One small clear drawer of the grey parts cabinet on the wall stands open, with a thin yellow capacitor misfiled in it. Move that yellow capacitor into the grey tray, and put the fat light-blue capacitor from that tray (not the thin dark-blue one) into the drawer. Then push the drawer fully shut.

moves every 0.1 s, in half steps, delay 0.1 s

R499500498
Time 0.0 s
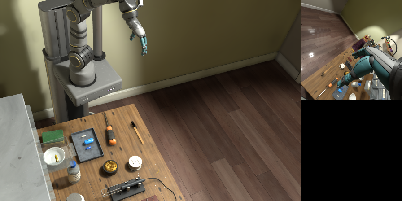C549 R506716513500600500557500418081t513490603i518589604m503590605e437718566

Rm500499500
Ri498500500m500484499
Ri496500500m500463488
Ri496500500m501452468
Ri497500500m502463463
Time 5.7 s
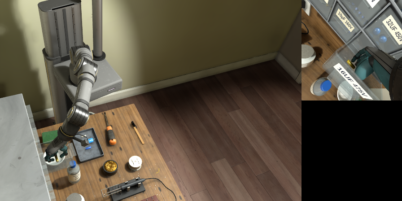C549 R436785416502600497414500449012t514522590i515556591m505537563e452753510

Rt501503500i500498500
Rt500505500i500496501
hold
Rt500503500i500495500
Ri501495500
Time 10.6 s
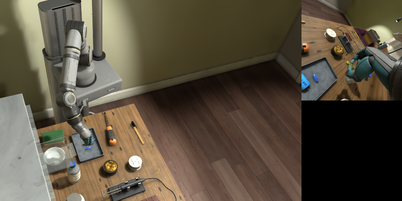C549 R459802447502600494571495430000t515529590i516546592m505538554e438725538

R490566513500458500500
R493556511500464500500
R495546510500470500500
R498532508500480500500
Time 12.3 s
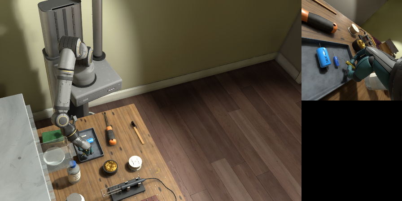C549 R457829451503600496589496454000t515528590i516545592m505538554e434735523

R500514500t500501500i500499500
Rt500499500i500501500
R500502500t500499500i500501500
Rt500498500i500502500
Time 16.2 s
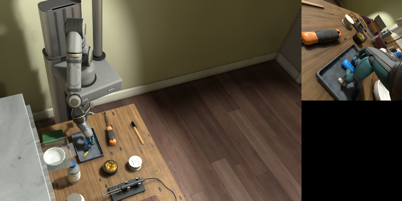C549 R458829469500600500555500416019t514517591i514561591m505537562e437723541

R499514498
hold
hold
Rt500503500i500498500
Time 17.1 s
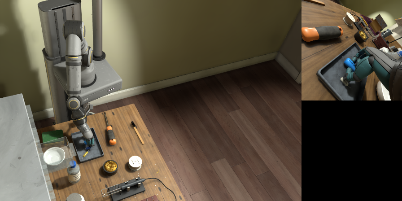C549 R458831468500600500555500416012t514522591i514556592m505537562e437724539

Rt500502500i500495500
Rt500501500i500499500
Rt500501499i500498499
Rt500503498i501496497m500500497
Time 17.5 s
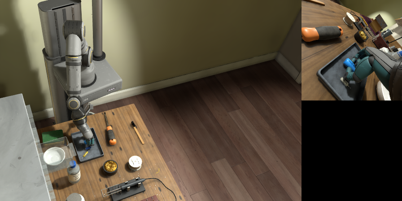C549 R458831468500600500555500416009t514523591i515552592m505537562e437724539

Rt500505498i501494497
Rt500505498
Rt500506498i501493498m500500497
hold
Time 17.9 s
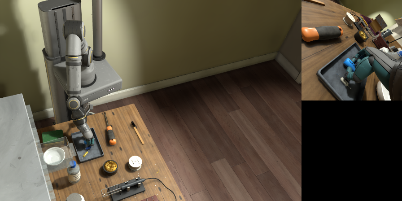C549 R458831468500600500555500416008t514524590i515552591m505537560e437724539

Ri501493497m500500497
Rm500500497
R500498500
R500488500
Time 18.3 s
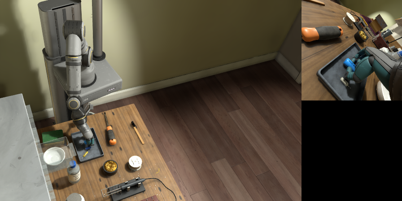C549 R458831468500600500555500416008t514524591i515552592m505537556e437724539

R500474500m500500498
R500452496503502501500
R499432491506508501500
R499412479514516503500
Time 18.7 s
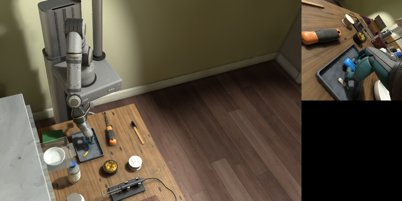C549 R458827468500600500555500416008t514524591i515552592m505537554e437723542

R497400472518526506500
R492390465519534507500
R489384462514540508500
R485378460508540509500
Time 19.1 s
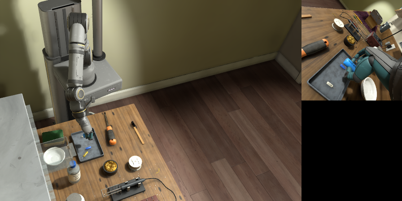C549 R458810464498600509544509411008t514524591i515552592m505537553e440721549

R484378456502540508500
R482380452497540507500
R480382449494542506500
R476386442490542504500
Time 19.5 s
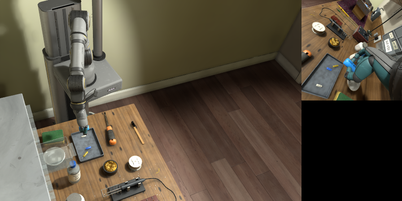C549 R455789457496599513520513403008t514524591i515552592m505537553e441720551

R473394432488542503500
R468406421485540502500
R460420412485540502500
R456442405487540501500
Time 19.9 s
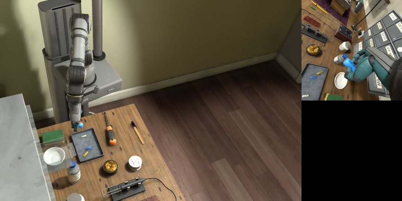C549 R450769445497600507494507400008t514524591i515552592m505537553e443722546

R454462402487538501500
R455482403489534502500
R456498410491532501500
R464522426494526499500
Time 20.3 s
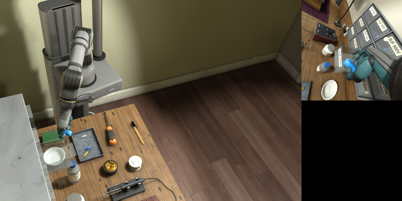C549 R442761428497600501471500404008t514524591i515552592m505537553e446730531

R473544444496522498500
R481562465498516497500
R487572482
R492566495501506497500
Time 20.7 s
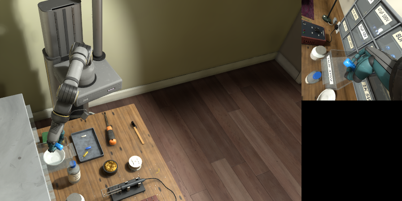C549 R437768417498600499457499410008t514524591i515552592m505537553e446740519

R497552499
R500538500501502497500
R499530498
R499526498
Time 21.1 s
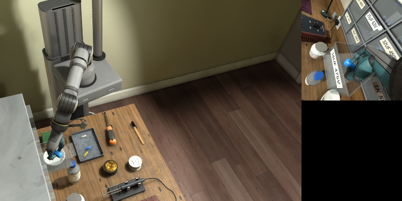C549 R436778417499600500455500411008t514524591i515552592m505537553e447739519

R497522499t500505498i501494497m500501499
R498516501t500502499i500497499
Rt500499500i500501500m500499500
Rm500499501
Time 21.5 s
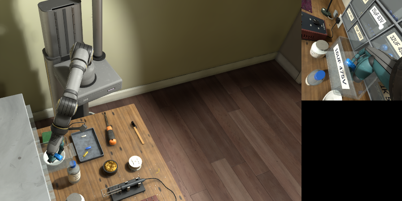C549 R436782416500600500455500411008t514524591i515552592m505538553e447739520

Rt500498500i500502500
Rt500497500i500502499
Rt499495500i499505500
Ri499505500m500500504
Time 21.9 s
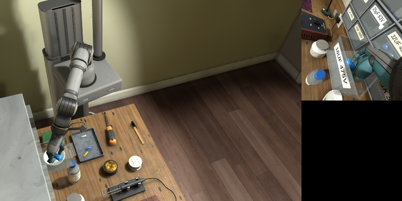C549 R436783417500600500455500411011t514522591i515554592m505537554e447739520

Rt500499500m500500505
Rm500500505
Rm500500505
Rt500501500
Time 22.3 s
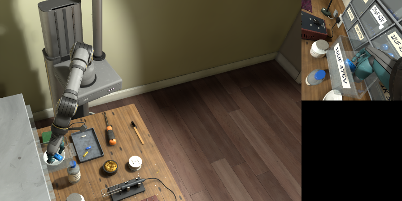C549 R436783417500600500455500411016t514519591i514559592m505536558e447739520

Rm500500503
hold
hold
R502480499
R502460499
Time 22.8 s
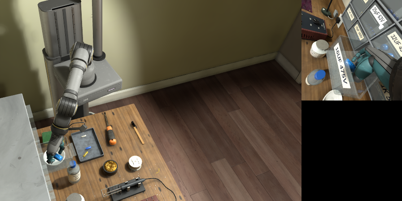C549 R436783417500600500455500411015t514520591i514559592m505536562e447739520

R503434501499498503500
R506420501499496506500
R514414508494496509500
R527420514487500510500
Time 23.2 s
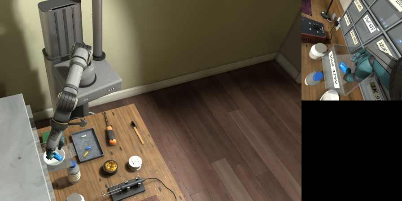C549 R436773417499600499456499410015t514520591i514559592m505536562e446739519

R551446525479508515500
R566480535472516520500
R577514542466518521500
R577536542464518522500e575472580
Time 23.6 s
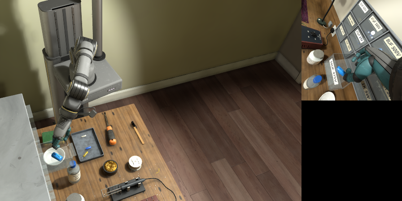C549 R443763420490599488453485413015t514520591i514559592m505536562e452734527

R572556540464518522500e579494567
R566568535466518521500
R553576529468518520500
R536574520469516519500
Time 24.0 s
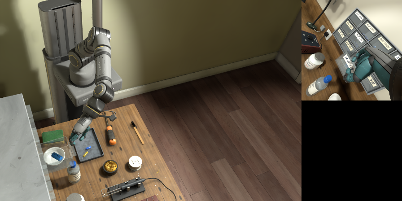C549 R455771427475592469447460425015t514520591i514559592m505536562e465731539

R512560509475514513500
R491542496482510509500
R472522489
R464510484497502502500
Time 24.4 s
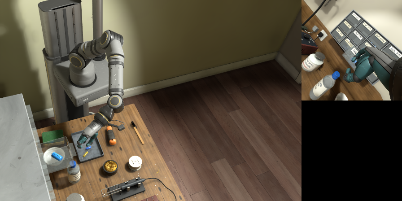C549 R459782428463583458446444437015t514520591i514559592m505536562e477738542

R454502479
R447500474i500500499
R434500470
R429500469
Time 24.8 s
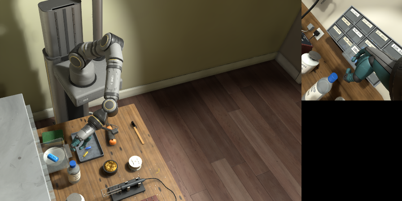C549 R451783425462582457446443439015t514520591i514559592m505536562e477740539

R426500468
R429500469
R440500471
R453498477
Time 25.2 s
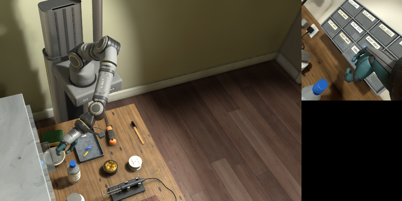C549 R439783420462582457446443438015t514520591i514559591m505536562e474740534

R466498483
R474498488
R478500490
R480500491
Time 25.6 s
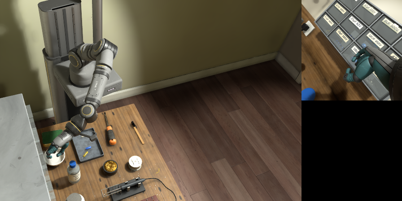C549 R432783416462582457446443438015t514520591i514559591m505536562e471741530

R487500494
hold
Ri500502501
hold
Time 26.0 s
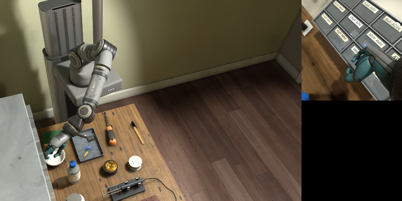C549 R430783415462582456446442438014t514520591i514557591m505536562e470742529

hold
R519498512t499495500i498509502
R543492525t499489501i498517501
R561472545t499485506i498522506
R561452557t499484510i499518511
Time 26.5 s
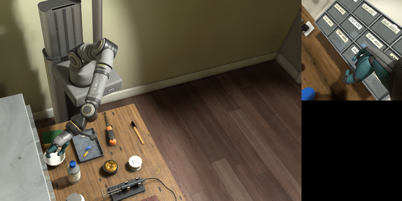C549 R434782418462582457446442439026t513513592i513568593m505536562e472741531

R553438564t500488511i500507511
R548436562
R538444554i500498502
R529454543t500498501i500500501
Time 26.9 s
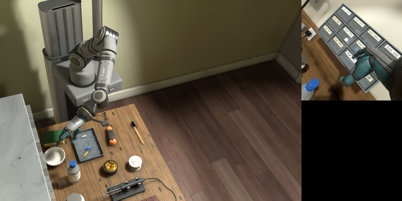C549 R444771429462582456446442439047t513499603i512580604m505536562e472734543

R521468530
R514478519
R508488509
hold
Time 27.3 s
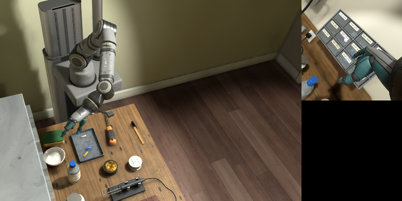C549 R448766434462582457446443438048t513498604i512581605m505536562e469729549

hold
hold
hold
hold
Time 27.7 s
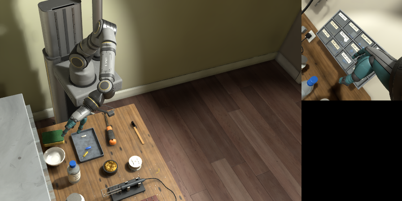C549 R448765435462582457446443439048t513498604i512581605m505536562e469729550

hold
hold
hold
hold
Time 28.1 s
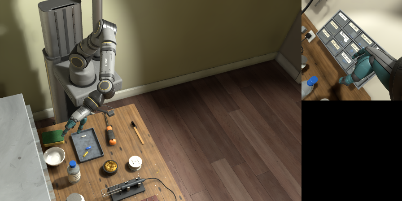C549 R448765435462582457446443439048t513498604i512581605m505536562e469729550

done
